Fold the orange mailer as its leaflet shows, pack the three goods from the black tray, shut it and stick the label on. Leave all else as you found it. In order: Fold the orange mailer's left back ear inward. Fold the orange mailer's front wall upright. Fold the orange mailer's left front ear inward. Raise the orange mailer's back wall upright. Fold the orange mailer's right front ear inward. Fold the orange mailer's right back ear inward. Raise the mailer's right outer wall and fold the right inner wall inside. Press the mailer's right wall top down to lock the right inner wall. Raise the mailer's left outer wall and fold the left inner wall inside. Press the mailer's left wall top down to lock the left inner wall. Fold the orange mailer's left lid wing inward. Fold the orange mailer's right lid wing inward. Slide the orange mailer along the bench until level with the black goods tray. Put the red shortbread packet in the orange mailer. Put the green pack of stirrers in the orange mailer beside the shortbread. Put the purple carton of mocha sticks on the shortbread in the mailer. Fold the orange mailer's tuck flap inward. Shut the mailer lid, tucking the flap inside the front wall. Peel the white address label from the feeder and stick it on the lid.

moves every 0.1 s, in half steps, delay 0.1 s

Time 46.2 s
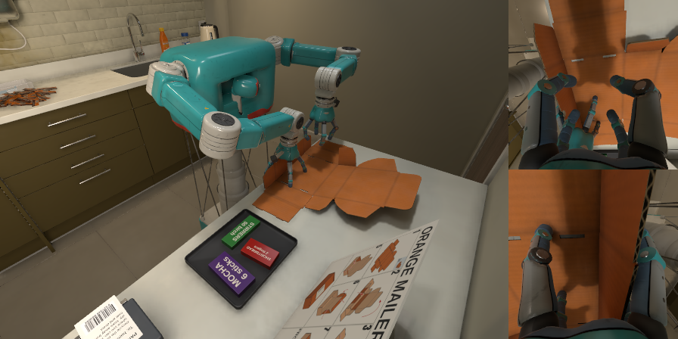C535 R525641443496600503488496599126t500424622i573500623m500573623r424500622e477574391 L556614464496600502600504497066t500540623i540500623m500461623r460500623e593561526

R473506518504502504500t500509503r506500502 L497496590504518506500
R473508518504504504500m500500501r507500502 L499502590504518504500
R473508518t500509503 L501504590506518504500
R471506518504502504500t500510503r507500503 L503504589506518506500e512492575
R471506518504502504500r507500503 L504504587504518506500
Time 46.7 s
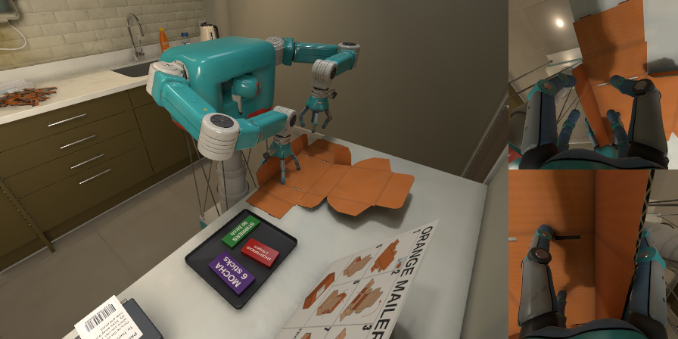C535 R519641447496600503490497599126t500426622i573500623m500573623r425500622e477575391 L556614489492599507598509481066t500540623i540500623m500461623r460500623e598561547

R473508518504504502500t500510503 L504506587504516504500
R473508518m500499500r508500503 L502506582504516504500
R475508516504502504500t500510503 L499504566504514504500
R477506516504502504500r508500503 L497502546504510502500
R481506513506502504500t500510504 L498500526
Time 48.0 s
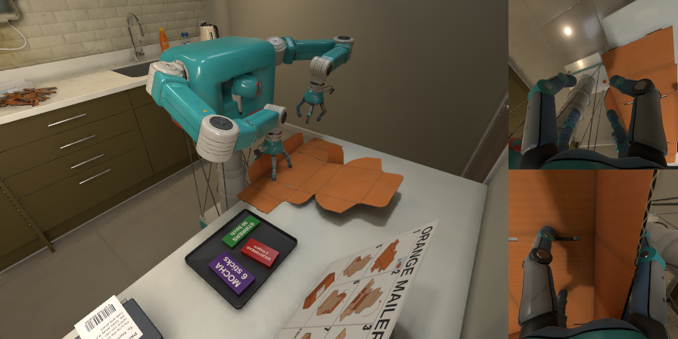C535 R514641451496600503492497600126t500427623i573500623m500572623r427500623e476576391 L556616509490599511594513468066t500540623i540500623m500460623r460500623e598559566

hold
hold
L493500514500504502500t500506500i506500500m500494500r494500500
L488508529502510504500t500514500i514500500m500485500r485500500
L483528543504516504500t500521500i522500500m500478500r478500500
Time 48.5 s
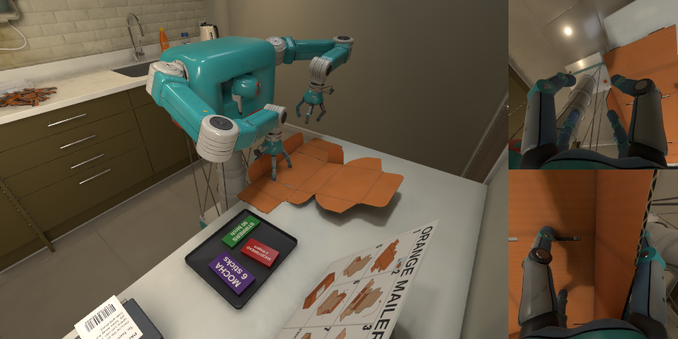C535 R514641451496600503492497600126t500427623i573500623m500572623r427500623e476576391 L555617512489599512592515464078t500546623i545500623m500455623r455500623e598559568

L480548549506520506500t500525500i526500500m500474500r474500500
L489566539506522506500t500524497i527500496m500473496r473500496
L498576522506520506500t500525491i526500490m500473490r474500490
L502564506504512502500t500524485i525500485m500475485r475500485
L508542499t500517487i518500488
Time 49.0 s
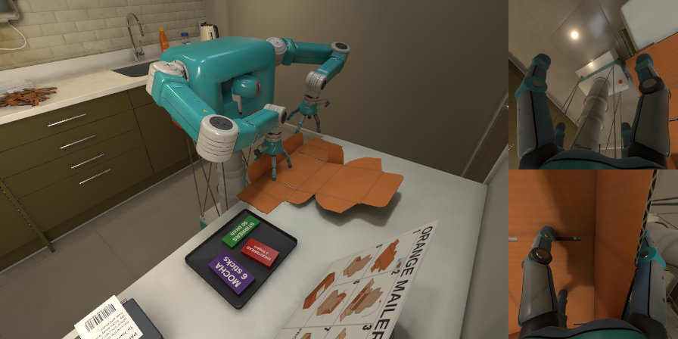C535 R514641451496600503492497600126t500428623i573500623m500572623r427500623e476576391 L553634520486597518584521450126t500586616i585500616m500415616r415500616e596569572

L531512482496500496500t500510492m500490493
L553492464493500489500t500503497r496500497
L548488445489500483500
L529494432487500481500t500499500r496500498
Rt500509503 L506502426487500483500r496500497
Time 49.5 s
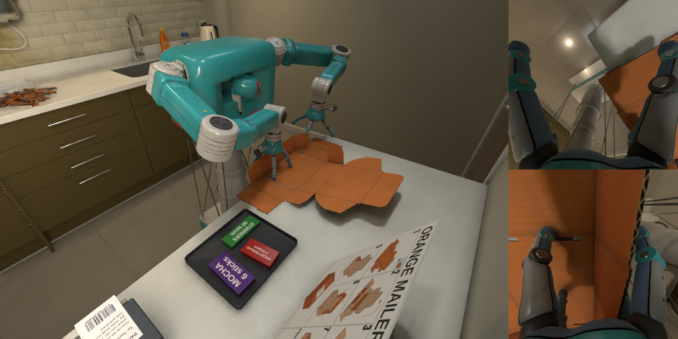C535 R514641451496600503493497600126t500428623i573500623m500572623r427500623e476576391 L563636509497599511586508449126t500595608i595500609m500405609r406500610e597570566

L483508429489502487500
L467512437488508493500
L460514449490514501500r497500498
L463516461492528505500r497500498
L470514472494540506500r498500498
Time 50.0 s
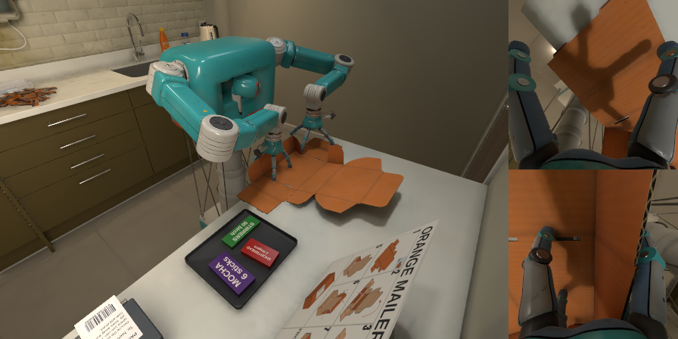C535 R514641451496600503492497600126t500428623i573500623m500572623r427500623e476576391 L556639493501600502579500439126t500594608i595500609m500405609r404500608e596577551

L477510480496540504500
L483506489498532504500e499498484
L490502497500518502500
L498498502500502500500r499500499
Rt500508502 L511490513502474498500
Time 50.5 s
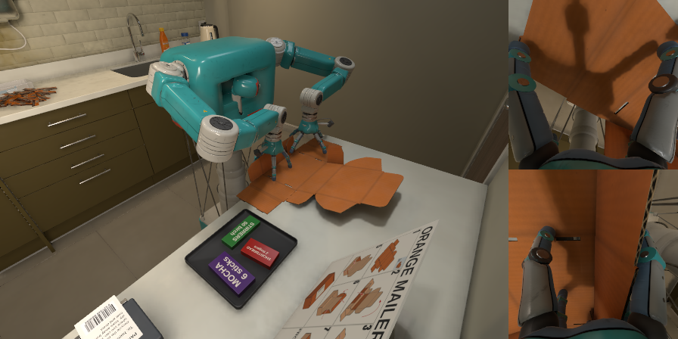C535 R514641451497600503492497600126t500428623i573500623m500572623r427500623e476576391 L552641490499600499563500423126t500594608i595500609m500405609r404500608e596578548

L526482526504450494500
L539476539507452492500r499500499
L546476552508466495500
L539480567512482501500r501500500
L532482577513494509500
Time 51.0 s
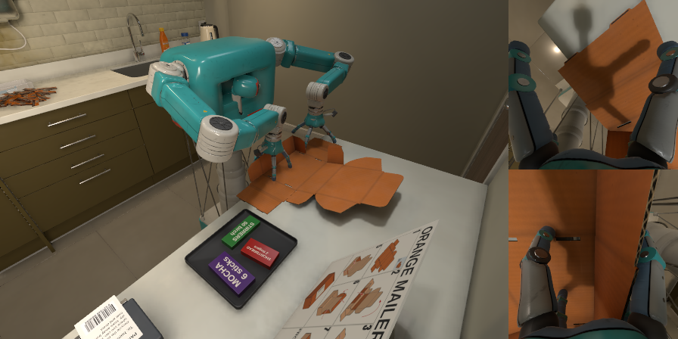C535 R514641451497600503493497600126t500427623i573500623m500572623r427500623e476576391 L562637502502600507586502448126t500594608i595500609m500405609r405500609e597573560

Rt500508503 L552478562505500508500
L576476536494504504500
Ri499500501 L588486501490506501500r497500498
L592496475490506501500
Ri499500500 L589502457490506501500e503494488
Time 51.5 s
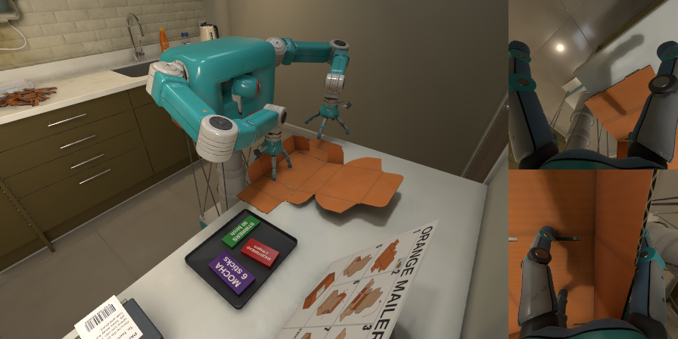C535 R514641451497600503493497600126t500427623i573500623m500572623r427500623e476576391 L582633508497600504584504446126t500594608i595500609m500405609r406500609e596564576

L586506448490506499500
L583510442490506499500
Ri501500500 L579512440490506499500
Rr507500503 L577514436488506499500
L573516435488506501500
